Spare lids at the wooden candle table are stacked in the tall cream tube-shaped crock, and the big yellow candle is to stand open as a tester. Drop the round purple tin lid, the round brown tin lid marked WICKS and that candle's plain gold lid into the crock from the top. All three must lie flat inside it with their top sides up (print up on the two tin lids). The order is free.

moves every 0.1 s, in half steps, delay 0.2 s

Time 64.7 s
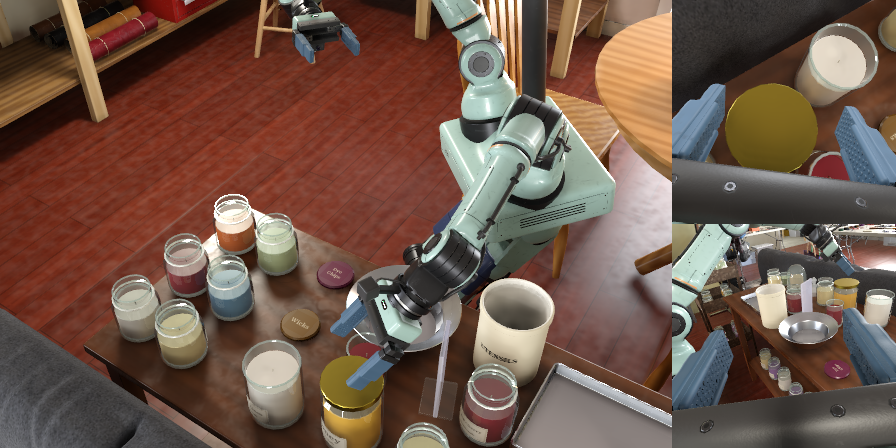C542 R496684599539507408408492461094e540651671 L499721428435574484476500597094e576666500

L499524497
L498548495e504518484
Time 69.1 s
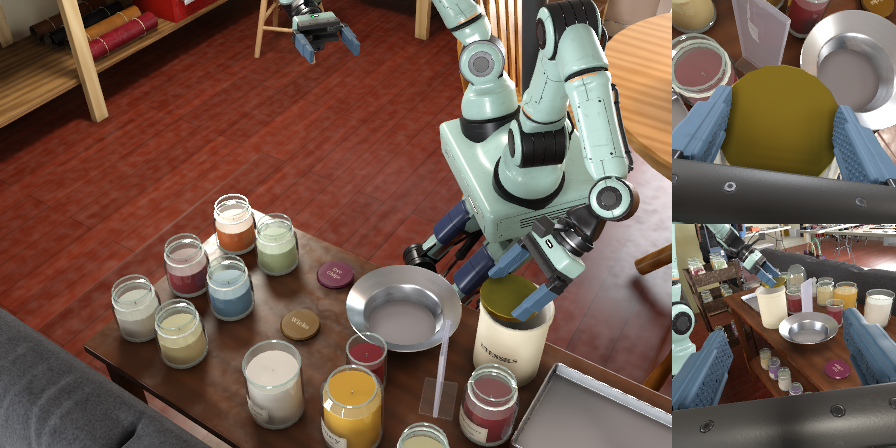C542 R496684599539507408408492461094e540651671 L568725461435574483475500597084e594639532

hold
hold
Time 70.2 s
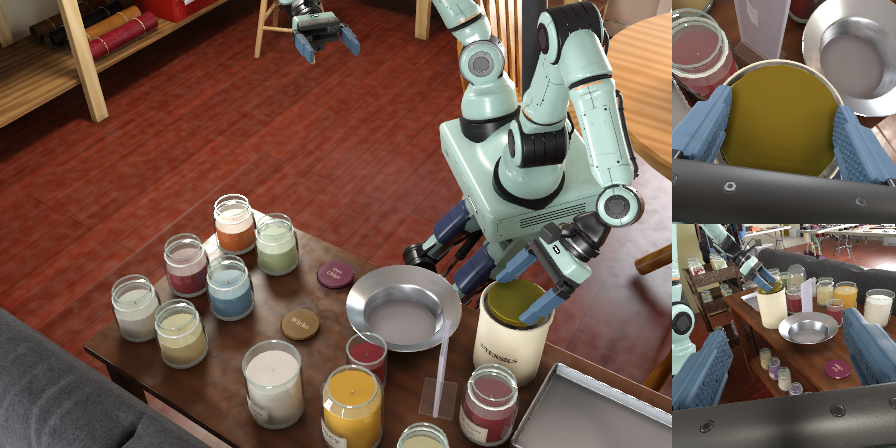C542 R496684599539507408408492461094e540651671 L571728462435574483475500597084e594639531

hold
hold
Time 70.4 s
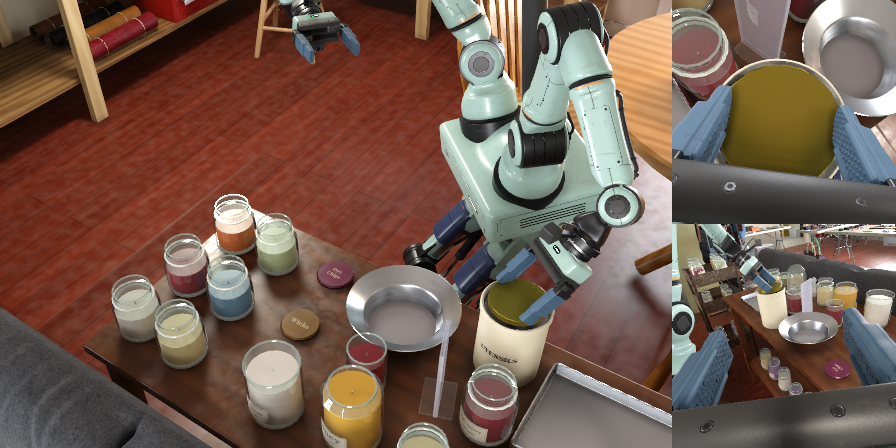C542 R496684599539507408408492461094e540651671 L571728462435574483475500597086e594639531

hold
hold
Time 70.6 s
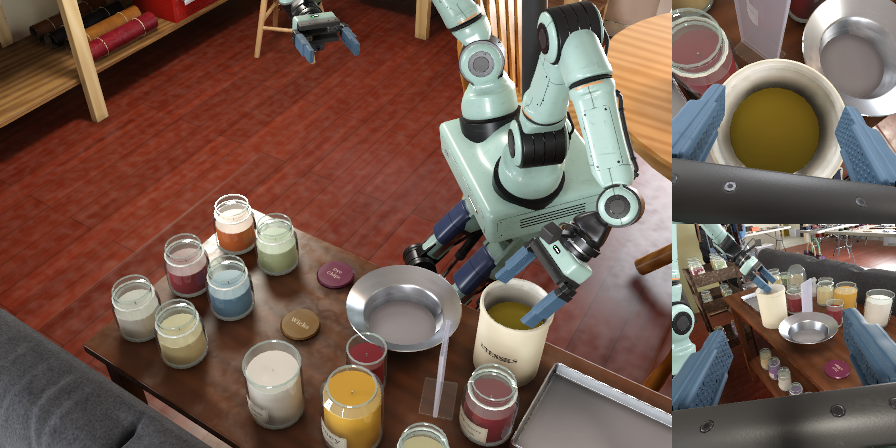C542 R496684599539507408408492461094e540651671 L571728462435574483475500597094e594639530

hold
hold
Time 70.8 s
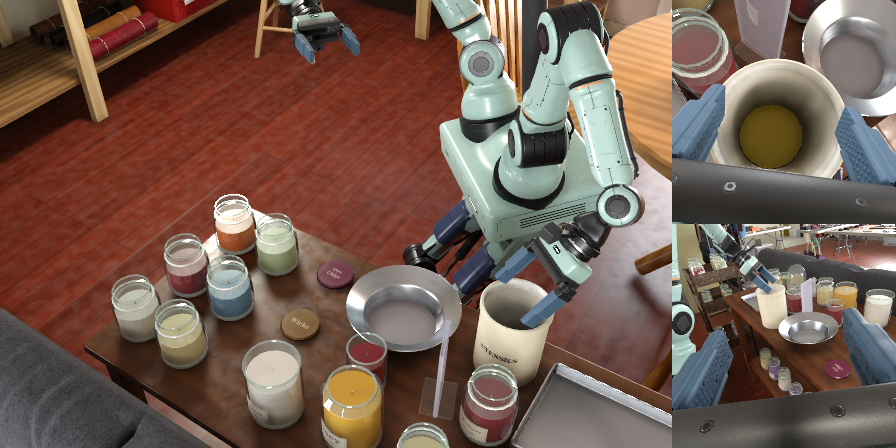C542 R496684599539507408408492461094e540651671 L571728462435574483475500597094e594639530

L486484503
L468470508500502500500
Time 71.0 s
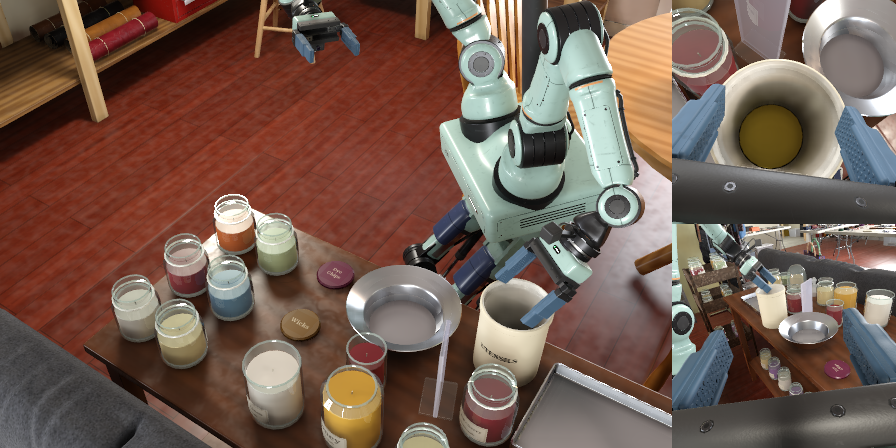C542 R496684599539507408408492461094e540651671 L571728462435574483475500597094e594639530

L434460517501508498500
L407462525499516497500e486490533
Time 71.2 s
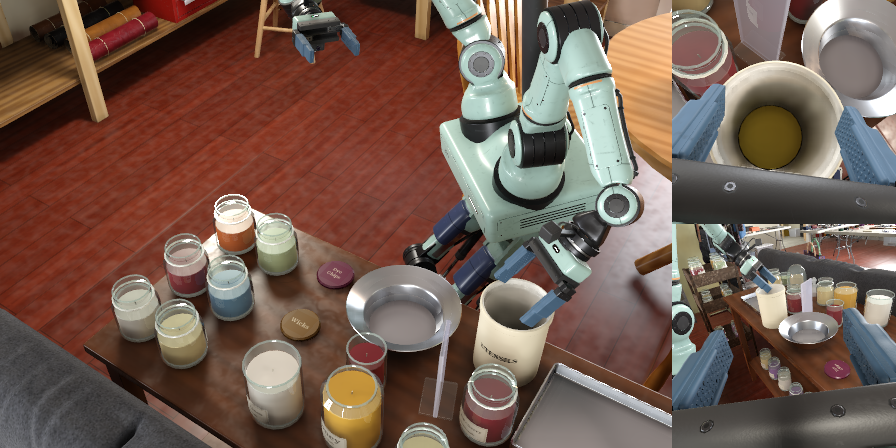C542 R496684599539507408408492461094e540651671 L569726463435574483475500597094e594639532

L384470531499524497500
L377482532499530497500
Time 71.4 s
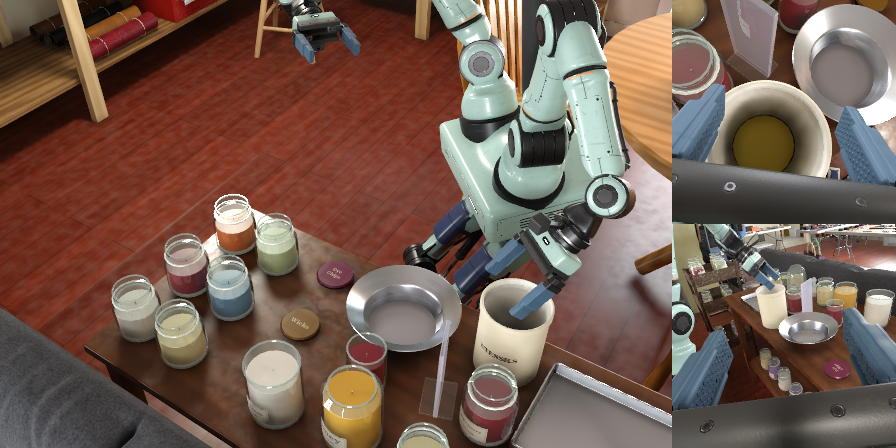C542 R496684599539507408408492461094e540651671 L561722465435575486479500598094e593638535

L372496535500534496500
L371504536500538496500
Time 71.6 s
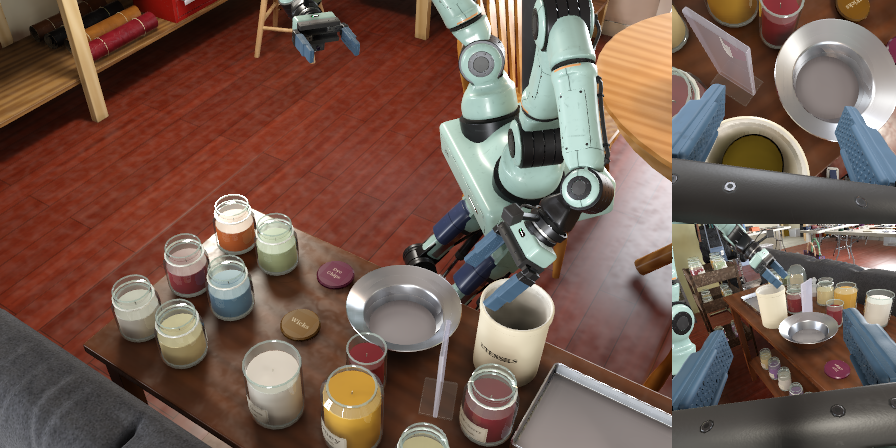C542 R496684599539507408408492461094e540651671 L551720468435575491487501599094e592637537

L371512536500540496500
L373518537499542497500
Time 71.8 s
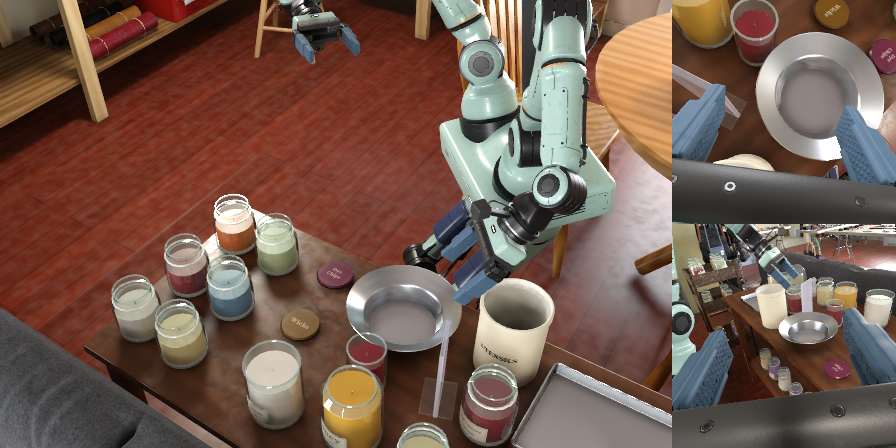C542 R496684599539507408408492461094e540651671 L539721471436576499499501600094e592638535

L376526536499542497500
L376532536497542497500
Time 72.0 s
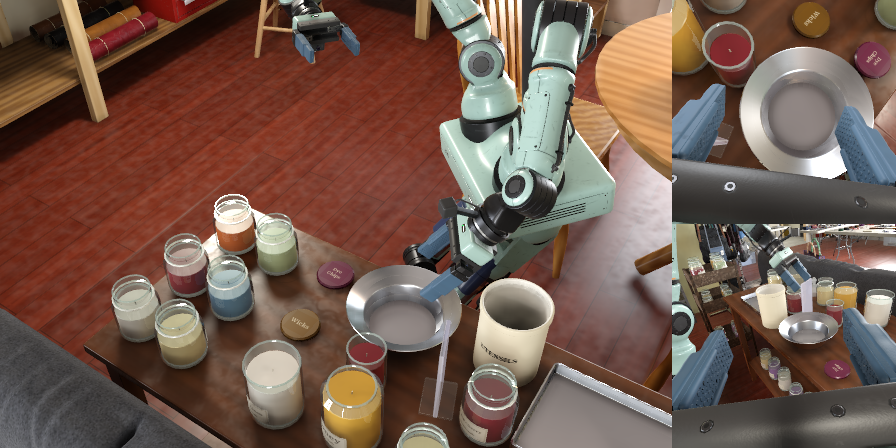C542 R496684599539507408408492461094e540651671 L528722474437577507511501599094e591640530

L378538535498542495500
L381542534498542495500
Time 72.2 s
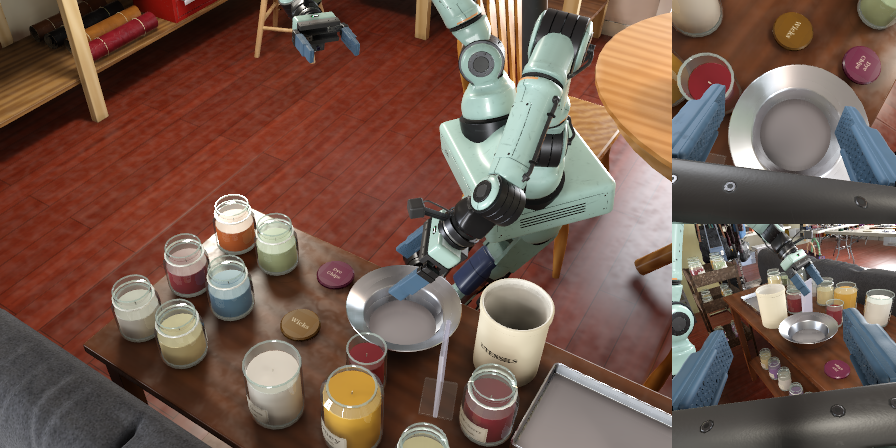C542 R496684599539507408408492461094e540651671 L517725477439578514524501597094e589643524

L384550533500540496500
L386556532499538497500
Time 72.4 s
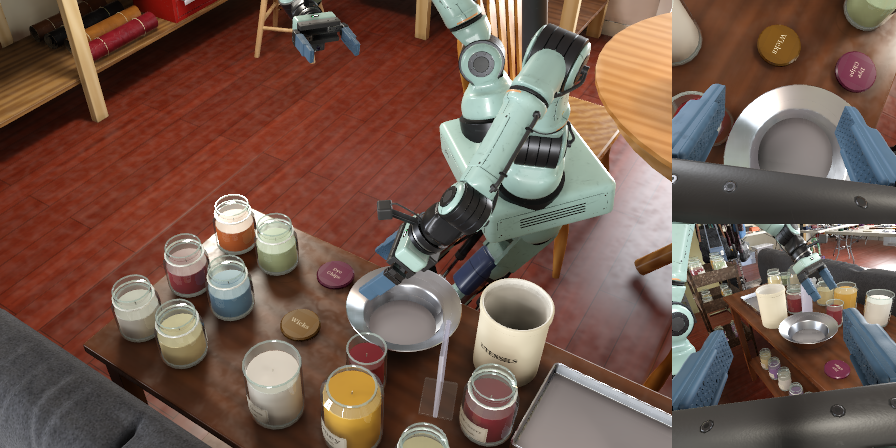C542 R496684599539507408408492461094e540651671 L507728480443579522537501593094e585648517

L391566532499534497500
L397574528499530497500
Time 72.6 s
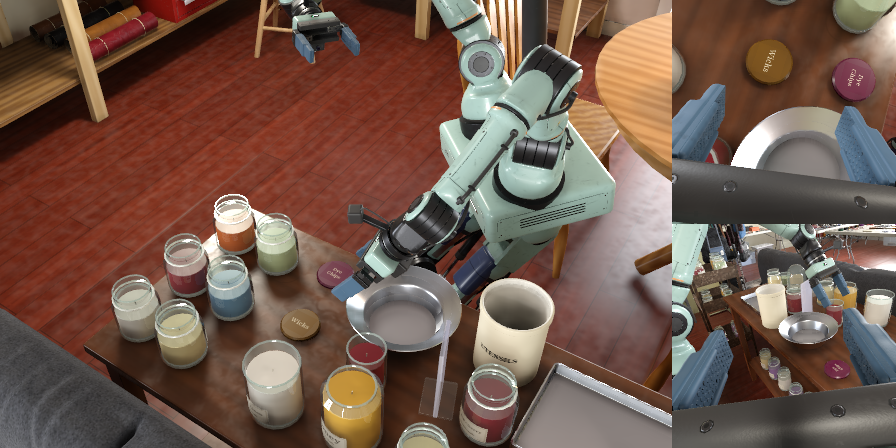C542 R496684599539507408408492461094e540651671 L497733483447580528548500588094e580654510

L408586526499524497500
L422592521499518497500e431590464
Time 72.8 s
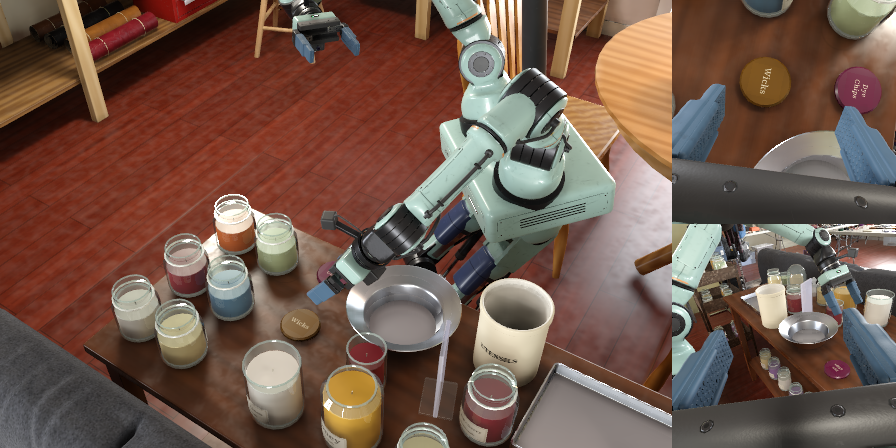C542 R496684599539507408408492461094e540651671 L487739485451580533556500583094e573662505

L441584516
L461568510
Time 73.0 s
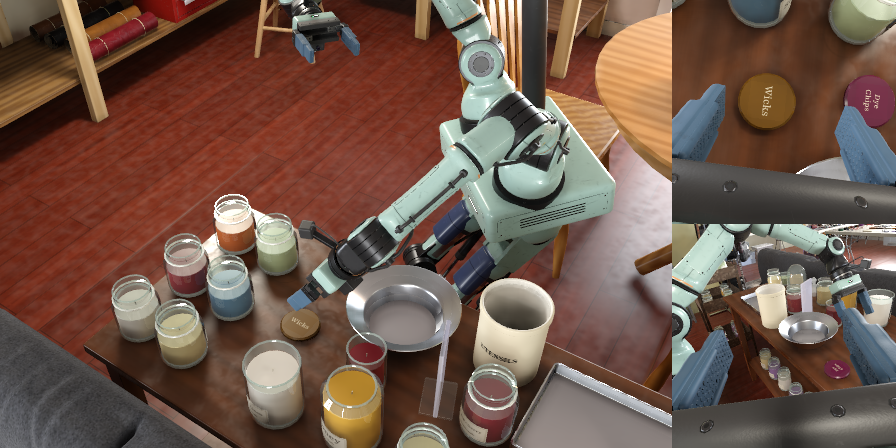C542 R496684599539507408408493461094e540651671 L480747487454581536561499579094e566670501

L481542505499500502500
hold
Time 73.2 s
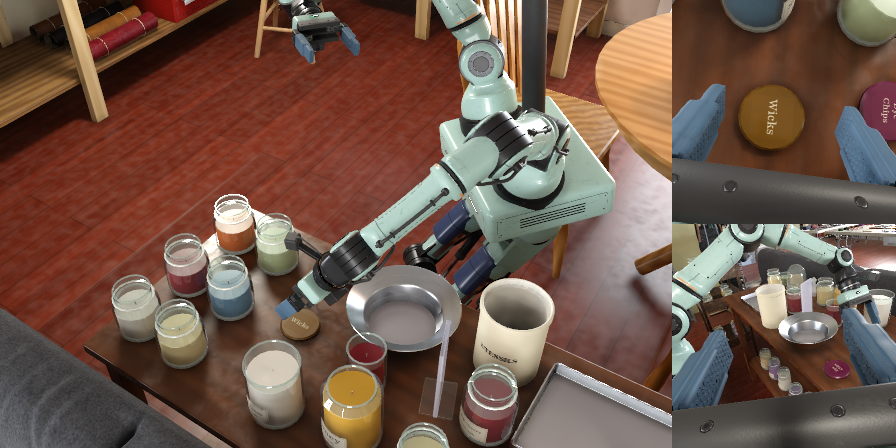C542 R496684599539507408408493461094e540651671 L475755488455581537563499578094e562676500

L498504499
hold
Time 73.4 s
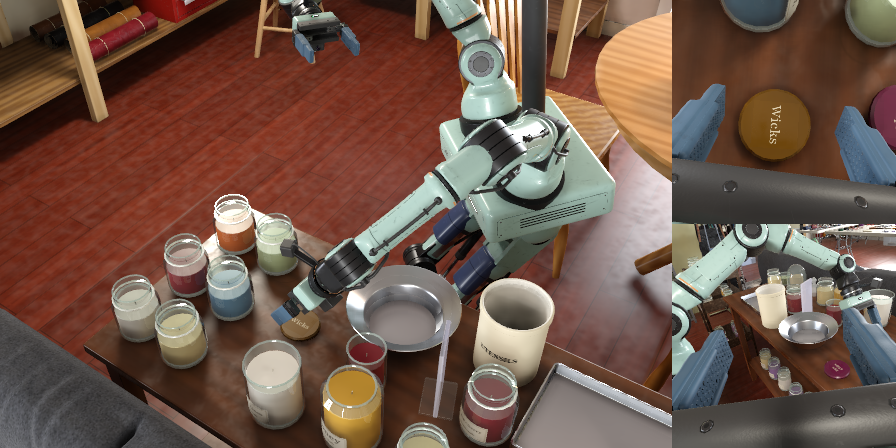C542 R496684599539507408408492461094e540651671 L475756489454581537563500578094e562677499

hold
L500522500
L501544498
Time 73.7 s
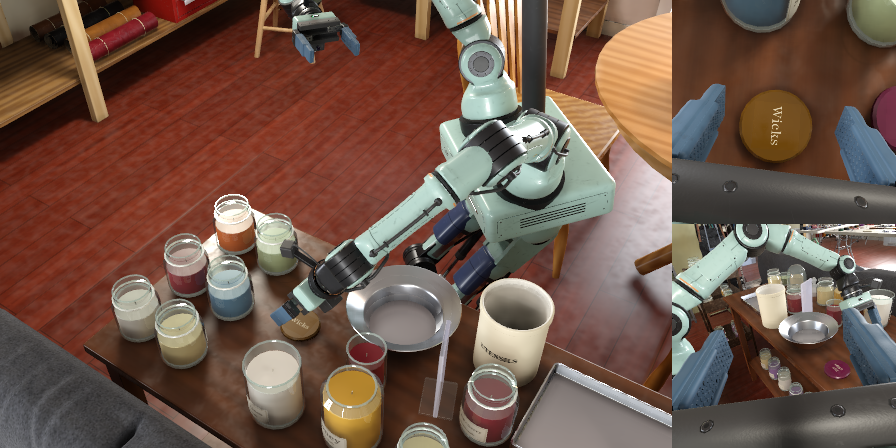C542 R496684599539507408408492461094e540651671 L475756488454581537563500578094e562677499

L501558498
L501554498
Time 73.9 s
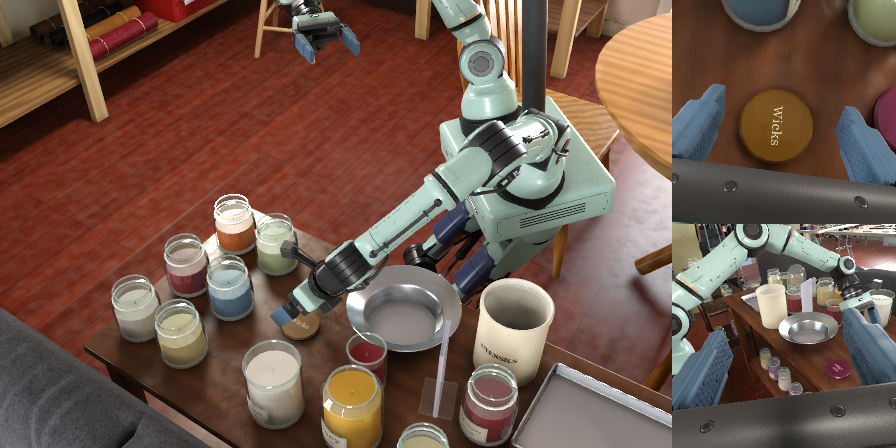C542 R496684599539507408408492461094e540651671 L475759489454581537563500578094e561679499

L500542500
L500530500
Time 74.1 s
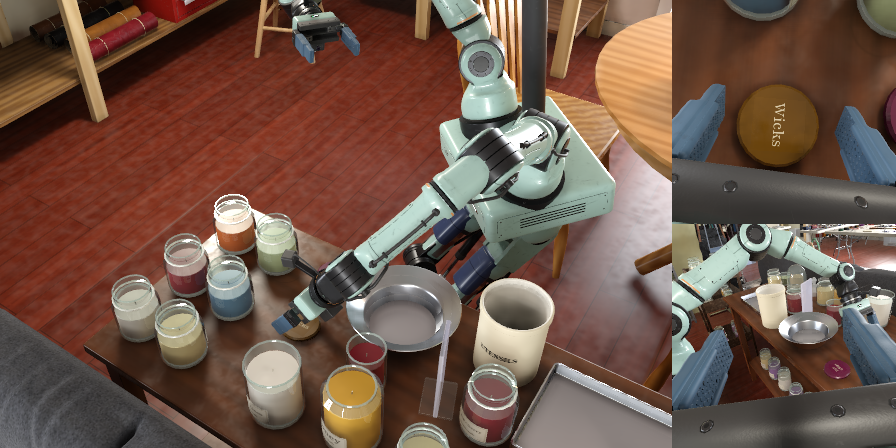C542 R496684599539507408408493461094e540651671 L475764488454581537563500578094e560682498

L500518500
L501510498
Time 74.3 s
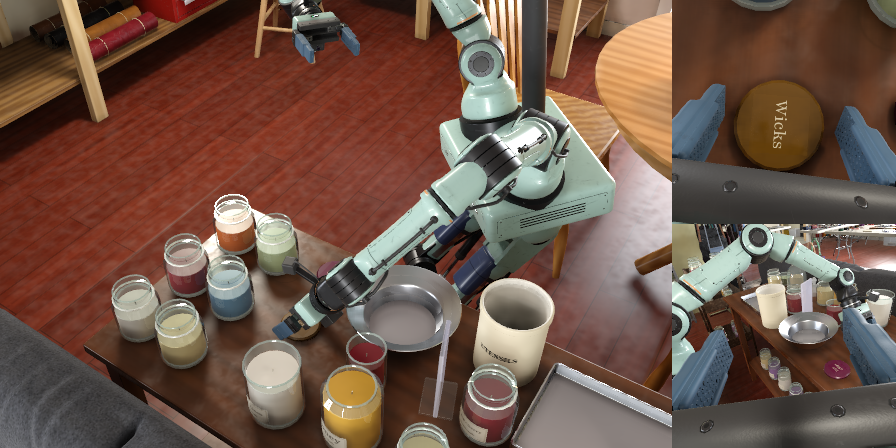C542 R496684599539507408408492461094e540651671 L475767488454581537563500578094e560683497

hold
hold
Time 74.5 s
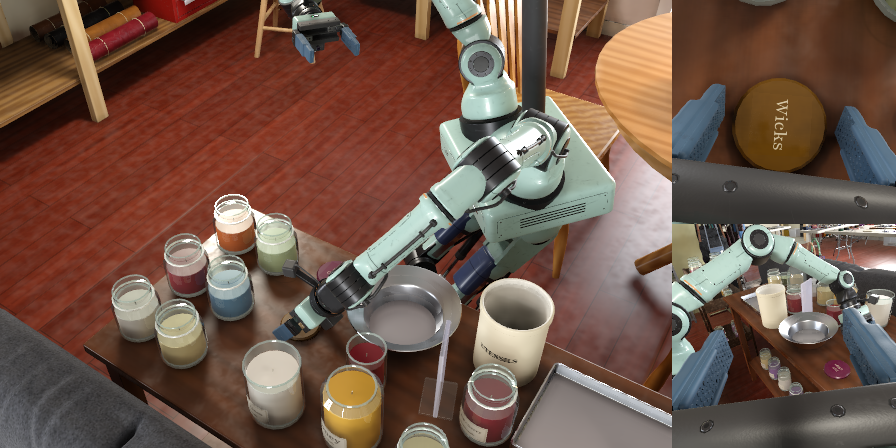C542 R496684599539507408408492461094e540651671 L475768488454581537563500578094e560684497

hold
L500500500500500500460
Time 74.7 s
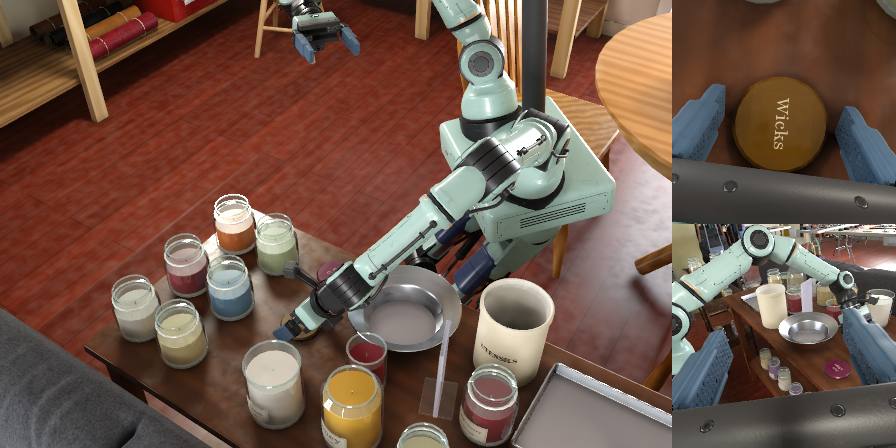C542 R496684599539507408408492461094e540651671 L475769488454581537563500578094e560684497

L500500500500500500460
L500500500500500500460
L500500500500500500490
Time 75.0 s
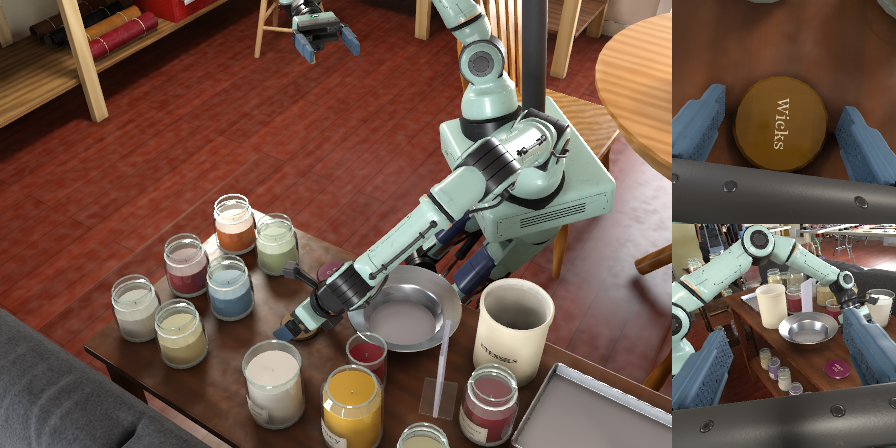C542 R496684599539507408408492461094e540651671 L475769488454581537563500578078e560684497

L500486500500500500490
L500462500500500500490
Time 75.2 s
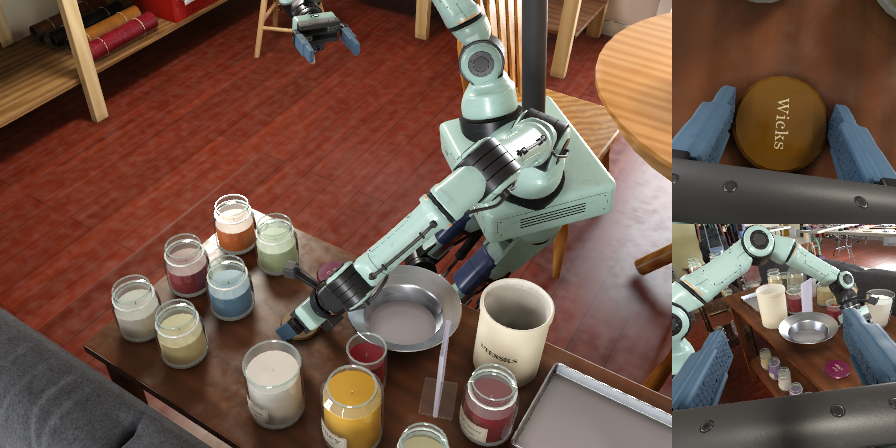C542 R496684599539507408408492461094e540651671 L475769488454581537563500578078e560684497

L499428502
L499402502
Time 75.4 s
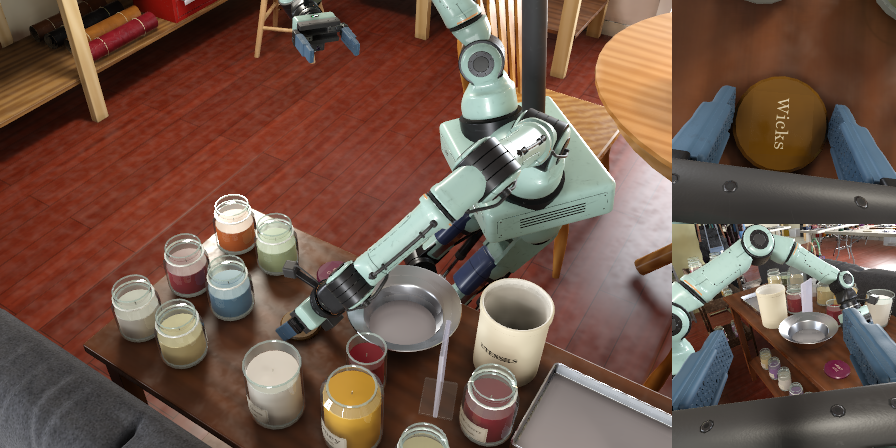C542 R496684599539507408408493461094e540651671 L475766488454581537562500578078e560683497

L499396502
L500412500
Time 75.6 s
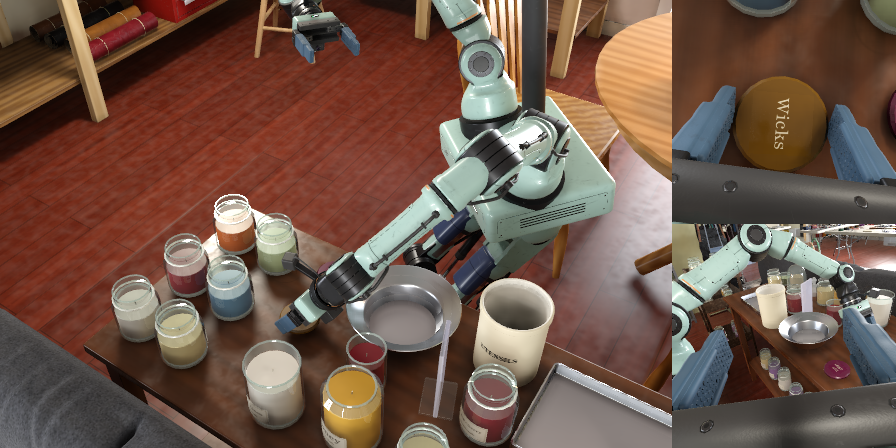C542 R496684599539507408408492461094e540651671 L475759488454581537562500578078e561678499

L500442500
L500470500
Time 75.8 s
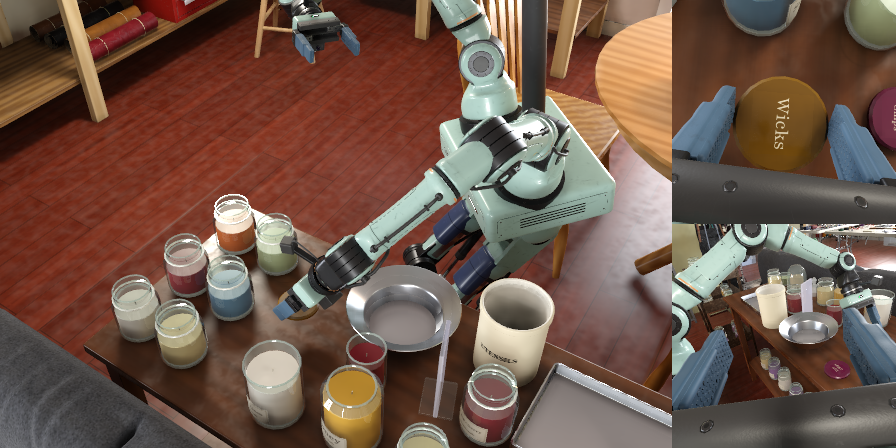C542 R496684599539507408408492461094e540651671 L475750488454581536562500578078e562674501

hold
hold
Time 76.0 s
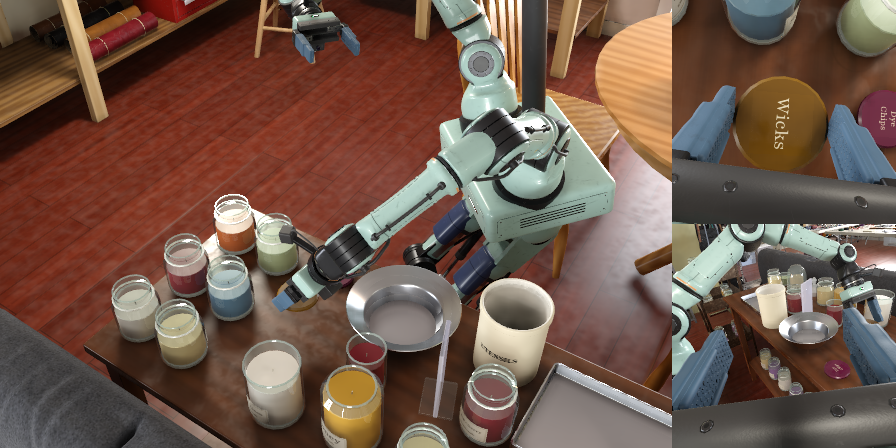C542 R496684599539507408408492461094e540651671 L475746488454581537563500578078e563673502

hold
L515488496
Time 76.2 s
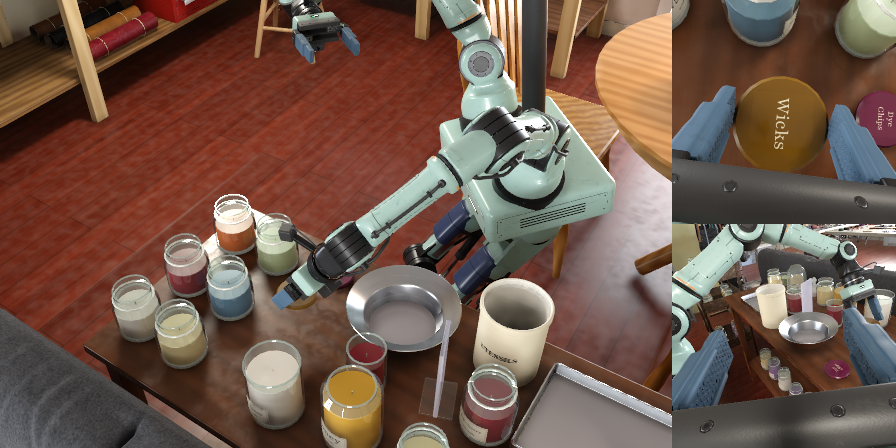C542 R496684599539507408408493461094e540651671 L475746488454581537563500578078e563672502

L532472492500498500500
L559452484500492500500
L583442479500484500500
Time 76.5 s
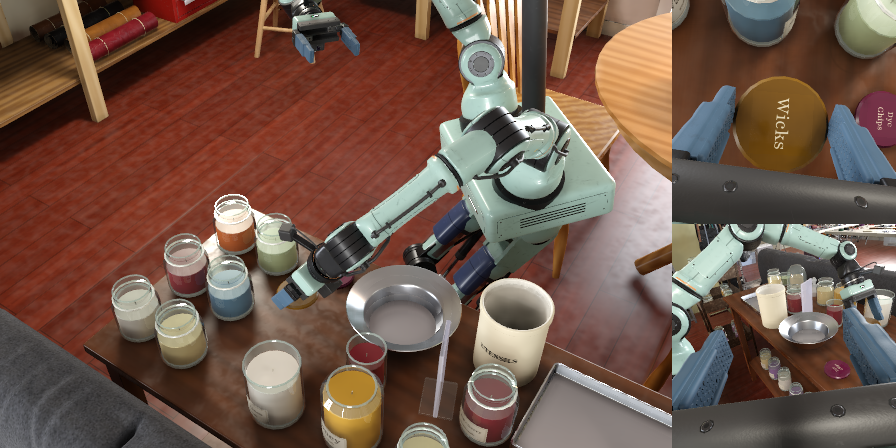C542 R496684599539507408408493461094e540651671 L477744488454581537562500578078e564671502

L601438473500474500500
L610440471501468498500
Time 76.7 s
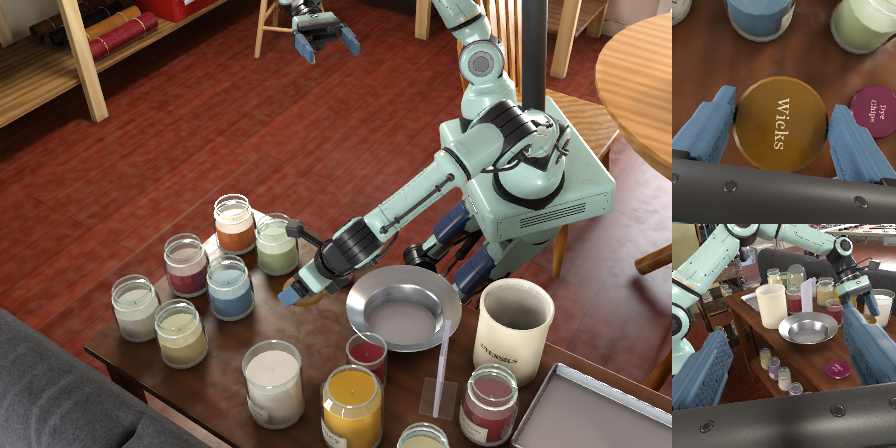C542 R496684599539507408408493461094e540651671 L481741487453581535560500580078e570665504

L616446469501464498500
L619452466501460498500
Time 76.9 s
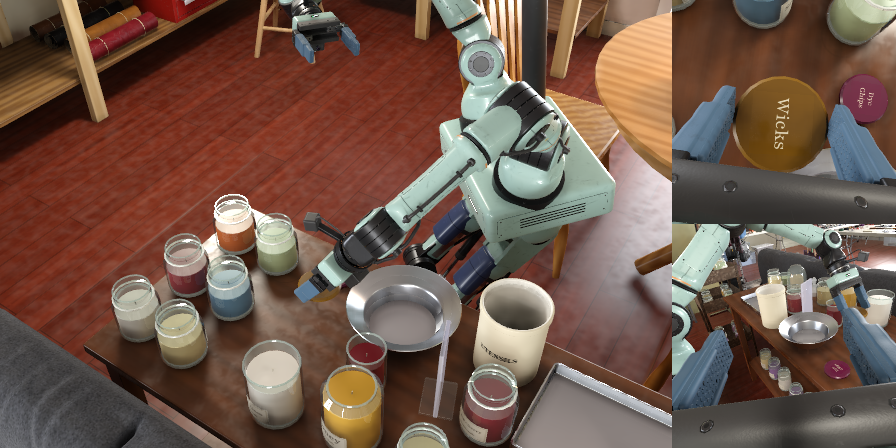C542 R496684599539507408408492461094e540651671 L490735484450581531553501584078e577657508

L622458465500456500500
L619462466500456500500
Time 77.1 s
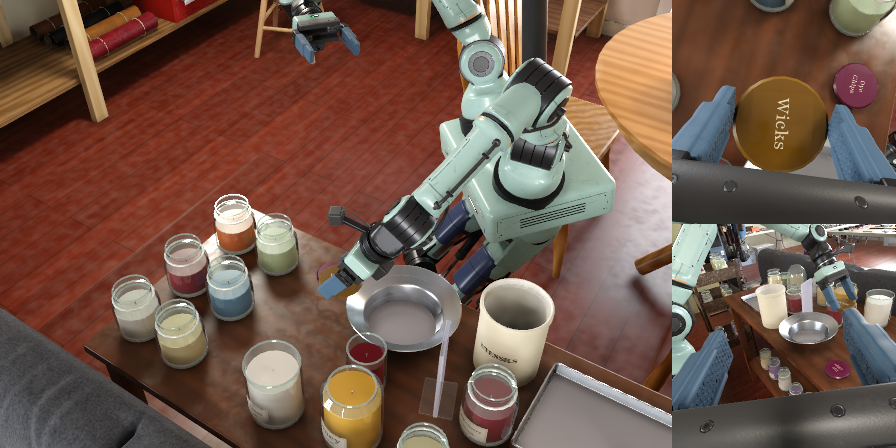C542 R496684599539507408408492461094e540651671 L500731481447581525544500590078e583650514

L621466467500456500500
L621470467501456498500
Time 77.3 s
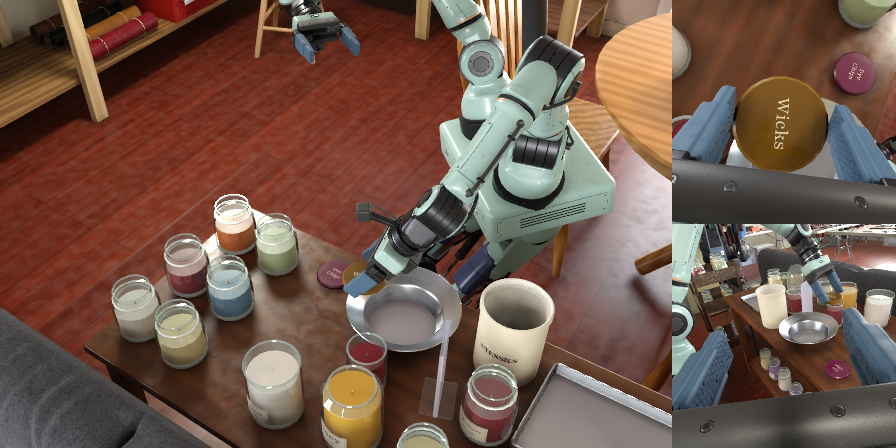C542 R496684599539507408408492461094e540651671 L514726478443581516528500596078e587644521

L624474464501456498500
L627478463500456500500e511476561
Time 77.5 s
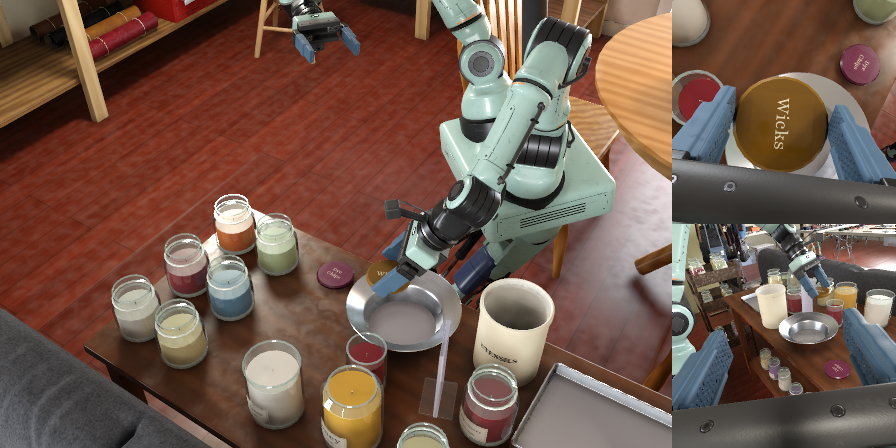C542 R496684599539507408408492461094e540651671 L522724475442581510518500598078e590641528

L629486464500458500500
L630492464500460500500
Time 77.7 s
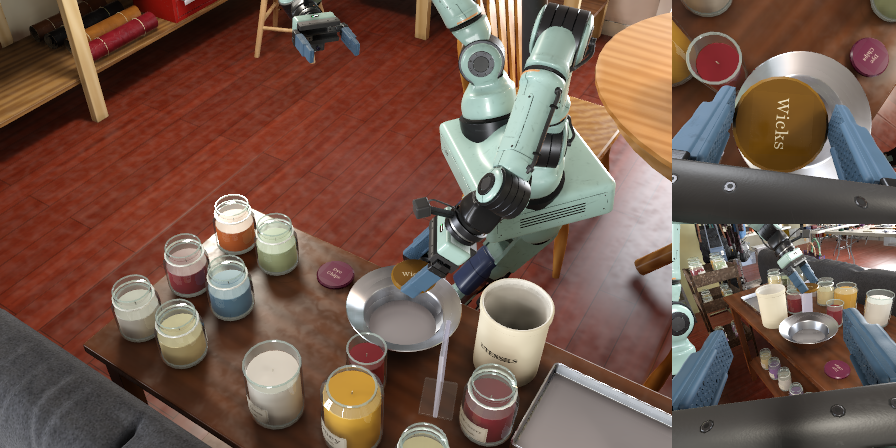C542 R496684599539507408408492461094e540651671 L532722472442581502505500600078e592638534

L630504466500466500500
L625514466500470500500
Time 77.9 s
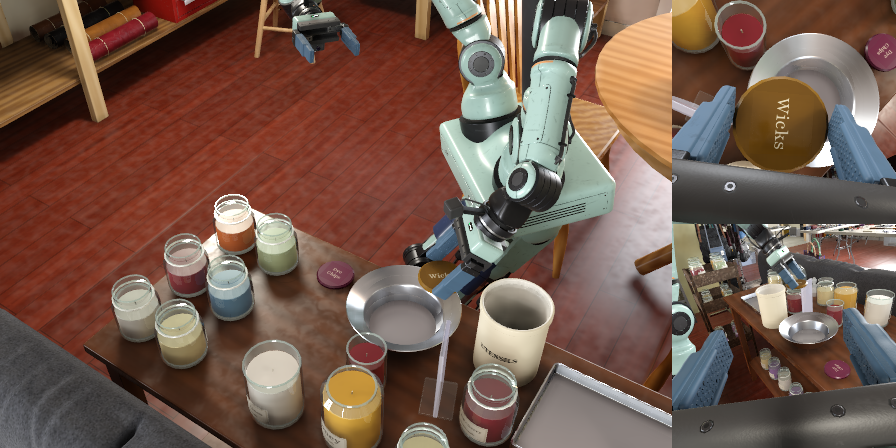C542 R496684599539507408408493461094e540651671 L544720469441581495492500600078e592637538

L609528473500480500500
L586538478
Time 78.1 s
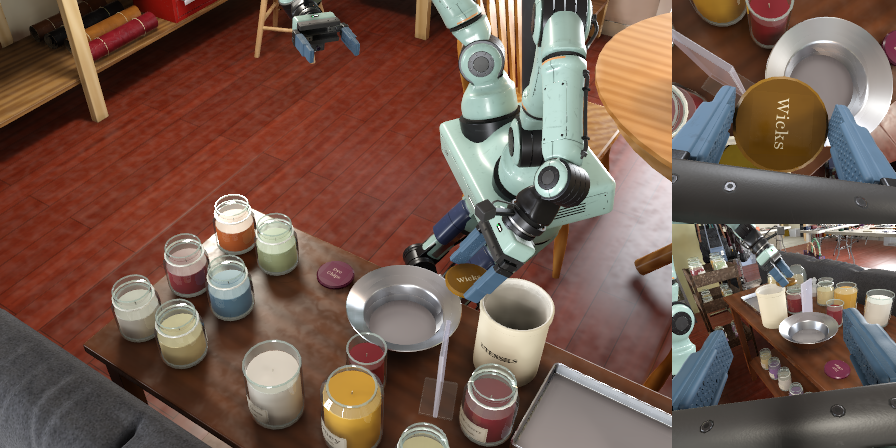C542 R496684599539507408408492461094e540651671 L555720466442581488481500598078e592637538

L556538487
L530532491
